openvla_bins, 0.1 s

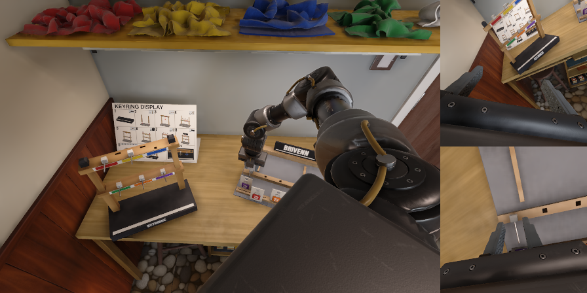R 141 92 961, 8 54 84, 93 27 -26, 33. L -304 370 419, -12 -47 88, 71 58 40, 110. Base. Head -45 46. Camera 827, 0 -70 -72

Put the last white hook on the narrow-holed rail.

129 131 132 128 128 128 77 128 128 128 128 128 128 255 128 128 128 128 128
